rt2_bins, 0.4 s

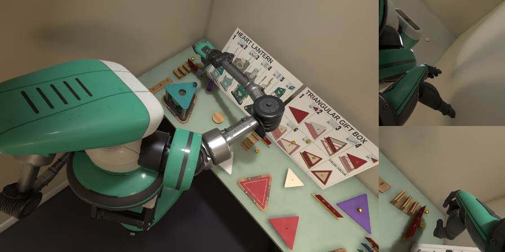R 639 -166 153, 42 3 -91, 56 78 28, 21, tips 17 22 106, 17 72 107, 6 43 74, -10 40 66, -21 39 60. L 224 305 240, 53 65 54, 3 62 -78, 96, tips 15 12 123, 21 -106 124, 4 -106 125, -13 -107 122, -28 -104 102. Base. Camera -99 -195 945, 40 0 -92, 22 -97 10

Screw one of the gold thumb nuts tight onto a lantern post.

0 136 126 115 127 144 119 199 128 128 128 128 128 128 128 128 128 128 128 128 128 128 128 128 128 128 128 128 128 0 128 128 128 128 128 128 128 128 128 128 128 128 128 128 128 128 128 128
